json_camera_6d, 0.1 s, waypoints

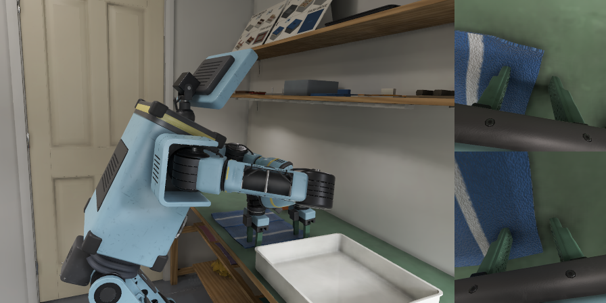R 98 338 1158, -6 97 22, 40 22 -89, 52. L 292 332 1240, 3 97 24, 41 21 -89, 52. Base. Camera 1341, 4 -98 -17
{"right": {"position": [0.098, 0.338, 1.158], "rotation": [0.913, -0.034, 0.406, 0.403, 0.221, -0.888], "gripper": 0.052}, "left": {"position": [0.292, 0.332, 1.240], "rotation": [0.910, -0.129, 0.395, 0.414, 0.206, -0.887], "gripper": 0.052}, "base": [0.000, 0.000, 0.000]}

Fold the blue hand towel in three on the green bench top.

{"right": {"position": [0.098, 0.340, 1.158], "rotation": [0.916, -0.030, 0.399, 0.396, 0.213, -0.893], "gripper": 0.052}, "left": {"position": [0.292, 0.334, 1.241], "rotation": [0.913, -0.129, 0.386, 0.406, 0.206, -0.890], "gripper": 0.052}, "base": [0.000, 0.000, 0.000]}
